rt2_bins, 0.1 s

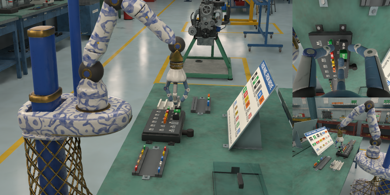R 437 54 102, 1 0 -100, 87 -50 0, 41, tips 0 -29 146, 24 14 146, -24 14 146. Base. Camera 630 -1707 705, -18 93 -32, 98 18 -1

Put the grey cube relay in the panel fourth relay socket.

0 126 145 127 128 128 128 182 128 128 128 128 128 128 128 128 128 128 128 128
